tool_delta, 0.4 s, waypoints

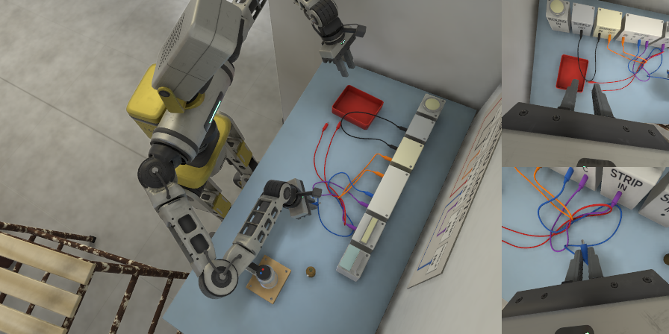R 27 1185 376, 46 88 9, 19 0 -98, 11. L 161 1005 754, 36 90 -27, -60 0 -80, 27. Base. Camera 1274, -13 91 40, 99 14 0

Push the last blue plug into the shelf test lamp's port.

R486575506473500550489 L500500500 B500500500
